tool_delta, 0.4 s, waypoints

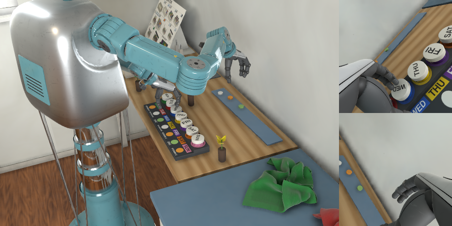R 202 741 1457, 0 100 0, 78 0 63, 57, tips 15 11 125, 21 83 126, 4 83 125. L -77 904 1553, 1 100 0, -98 1 -21, 58, tips 15 -12 124, 21 -85 126, 4 -84 126. Base. Camera 983, -4 52 85, 100 8 0

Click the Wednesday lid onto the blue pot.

R500499500500500500539t500476498i500522499m500522500 L500499414499500500530t500518500i500485500m500483499 B500500500
